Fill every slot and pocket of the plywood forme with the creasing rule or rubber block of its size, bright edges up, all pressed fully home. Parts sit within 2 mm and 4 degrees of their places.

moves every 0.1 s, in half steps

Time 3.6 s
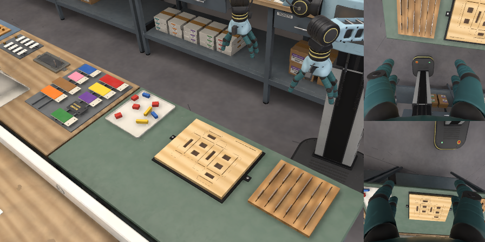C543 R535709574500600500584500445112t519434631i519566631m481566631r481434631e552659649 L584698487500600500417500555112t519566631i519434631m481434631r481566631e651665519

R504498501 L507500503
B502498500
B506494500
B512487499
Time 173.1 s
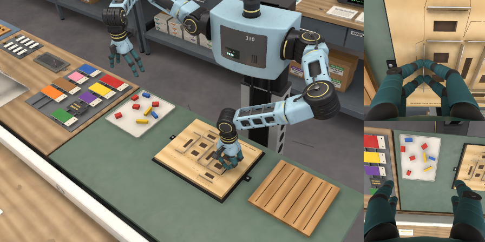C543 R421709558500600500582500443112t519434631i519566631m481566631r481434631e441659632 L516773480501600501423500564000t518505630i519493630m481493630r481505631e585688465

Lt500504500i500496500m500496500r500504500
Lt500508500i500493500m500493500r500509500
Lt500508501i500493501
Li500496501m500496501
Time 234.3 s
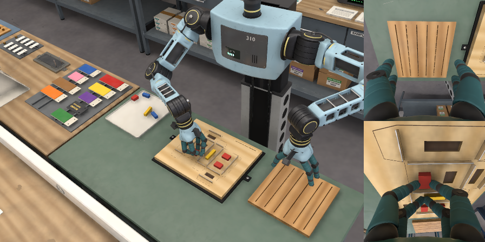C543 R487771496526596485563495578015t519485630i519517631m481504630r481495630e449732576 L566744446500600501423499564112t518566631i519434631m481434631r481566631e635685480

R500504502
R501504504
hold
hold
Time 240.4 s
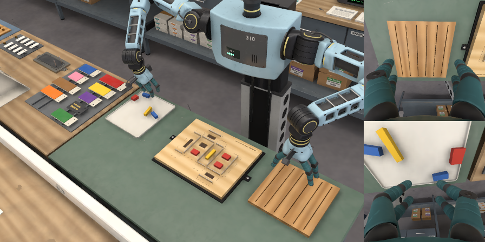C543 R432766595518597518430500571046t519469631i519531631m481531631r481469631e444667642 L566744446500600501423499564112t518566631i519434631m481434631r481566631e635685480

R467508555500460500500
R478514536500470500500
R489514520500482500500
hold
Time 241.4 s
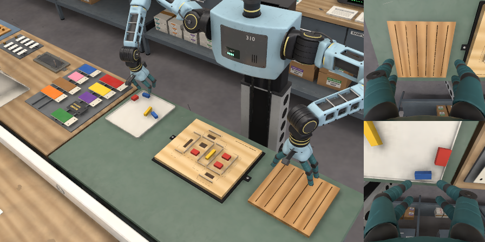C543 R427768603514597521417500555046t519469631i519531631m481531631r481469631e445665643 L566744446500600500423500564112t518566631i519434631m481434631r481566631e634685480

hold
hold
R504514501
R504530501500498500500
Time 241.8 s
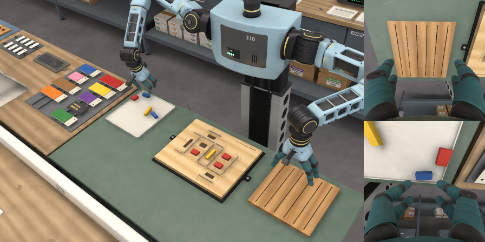C543 R428769603514597521417500555046t519469631i519531631m481531631r481469631e445665643 L566744446500600500423500564112t518566631i519434631m481434631r481566631e634685480

R504538501
R502534502
R500522500
hold
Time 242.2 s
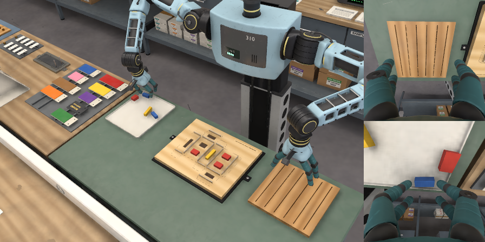C543 R428775603514597522416500555046t519469631i519531631m481531631r481469631e442669642 L566744446500600500423500564112t518566631i519434631m481434631r481566631e634685480

hold
hold
Rt500512500i500489500m500488500r500512500
hold
Rt500513500i500488500m500488500r500512500
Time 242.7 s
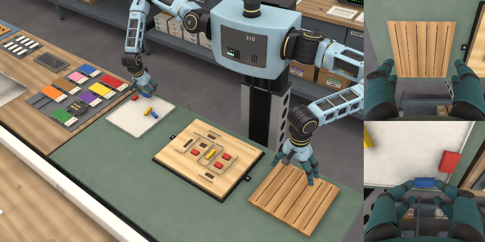C543 R428775602514597522416500555034t519476632i519526631m481524631r481476631e442669642 L566744446500600500423500564112t518566631i519434631m481434631r481566631e634685480

Rt500500499i500501500m500488500r500512500
Rt500507497i500491497m500494498r500506498
Rt500516494i500476491m500483492r500517492
Rt500524490i500464483m500474484r500526484
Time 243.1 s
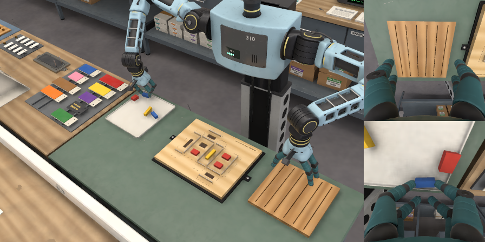C543 R428775602514597521416500555033t519477631i519526631m481513629r481487629e442669642 L566744446500600501423500564112t518566631i519434631m481434631r481566631e634685480

Rt500525490i500462482m500475485r500525485
Rt500526489i500461481m500482489
Rm500483490r500518490
R502490502
R502476502
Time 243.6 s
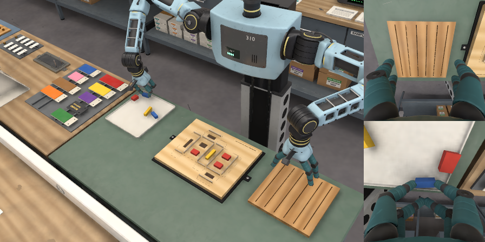C543 R428775603514597522416500555031t519478630i519526631m481505625r481495626e442669642 L566744446500600501423500564112t518566631i519434631m481434631r481566631e634685480

R506462497
R514458487500502500500
R530460472
R548464453500504500500
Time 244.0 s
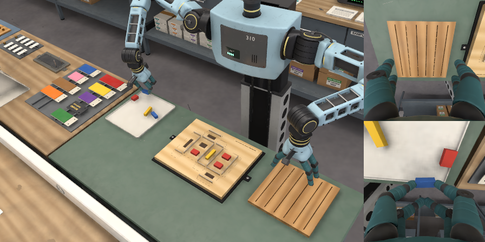C543 R430768600514597521417500555031t519478630i519526631m481506625r481495626e445665643 L566744446500600500423500564112t518566631i519434631m481434631r481566631e634685480

R567474433
R583486416500504500500
R593496406
R598500401500504498500
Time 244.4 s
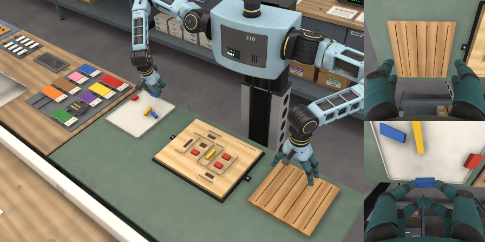C543 R443765587514597522418499557031t519478630i519526631m481506625r481495626e440672640 L566744446500600500423500564112t518566631i519434631m481434631r481566631e634685480

R598500401500504498500
R598500401
R598500401500504500500e480676412
R600500399
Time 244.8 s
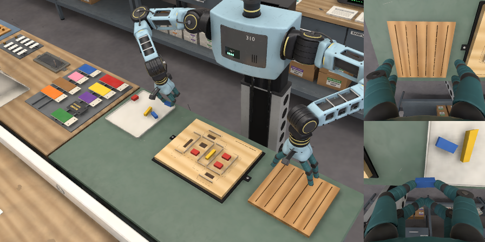C543 R460765569515596521419500559031t519478630i519526631m481506625r481495626e434701631 L566744446500600500423500564112t518566631i519434631m481434631r481566631e635685480

R600500399498504500500
R600498399e512604362
R600498401498504498500e511564358
R600498401e510528350
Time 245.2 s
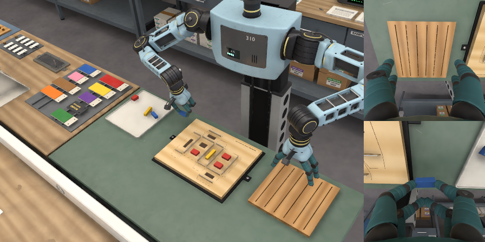C543 R477765551515597521420500561031t519478630i519526631m481506625r481495626e435721607 L566744446500600500423500564112t518566631i519434631m481434631r481566631e635685480

R600500401500504500500e512504350
R598500401e520490352
R589500409498504500500e532490370
R578500423498504498500e532486395
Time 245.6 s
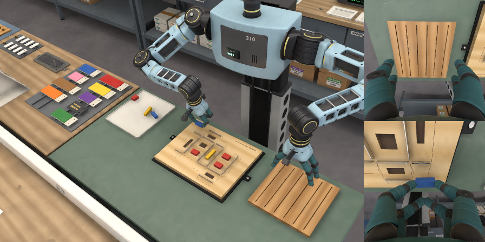C543 R494765533515596522421498562031t519478630i519526631m481506625r481495626e439722580 L566744446500600501423500564112t518566631i519434631m481434631r481566631e635685480

R561506442e527486424
R542514460e522492451
R524516477496504499500
hold
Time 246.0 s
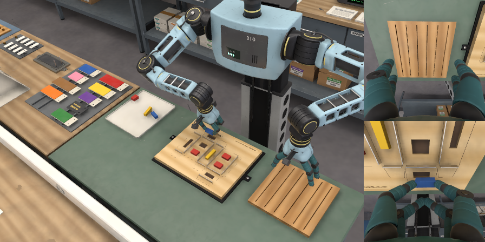C543 R503767524515596521422499563031t519478630i519526631m481506625r481495626e443720569 L566744446500600501423499564112t518566631i519434631m481434631r481566631e635685480

R502504500498502498500
hold
hold
Rt500525490
hold
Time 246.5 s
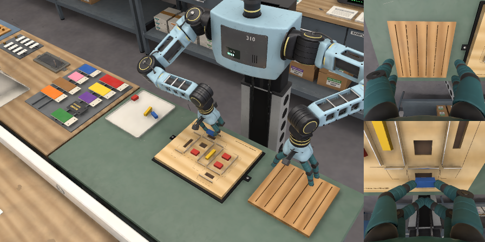C543 R503767523516597520423500564031t519478630i519526631m481506625r481495626e444720569 L566744446500600501423499564112t518566631i519434631m481434631r481566631e635685480

hold
R499500504
R497500505
hold
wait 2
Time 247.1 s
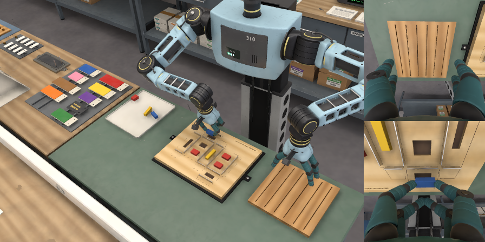C543 R503767524516597520423500564031t519478630i519526631m481506625r481495626e443720570 L566744446500600501423499564112t518566631i519434631m481434631r481566631e635685480

R502510498496500503500
R503518495495500505500
R504520497
R504514501
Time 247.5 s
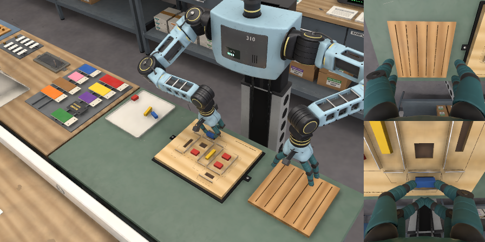C543 R503770523514597518423499564031t519478630i519526631m481506625r481495626e444721569 L566744446500600501423499564112t518566631i519434631m481434631r481566631e635685480

R503510506
hold
R501504506
R501504504
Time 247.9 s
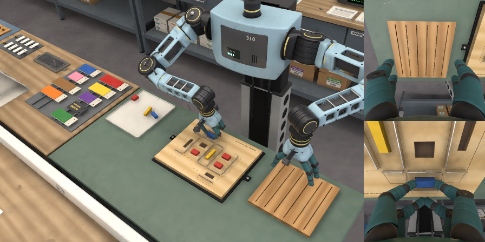C543 R504771523514597518423499564031t519478630i519526631m481506625r481495626e444722569 L566744446500600501423499564112t518566631i519434631m481434631r481566631e635685480

R501506504
hold
hold
hold
Rt500519494i500469487m500487493r500513492
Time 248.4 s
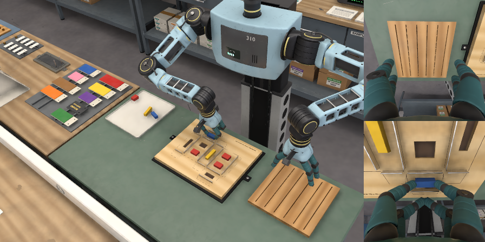C543 R504772523514597518423499564031t519478630i519526631m481506625r481495626e444722570 L566744446500600501423499564112t518566631i519434631m481434631r481566631e635685480

Rt500506499i500489498m500495498r500505498
Rt500499500i500501500m500501500r500499500
Rt500497500i500503500m500503500r500497500
Rt500496500i500505500m500505500r500495500
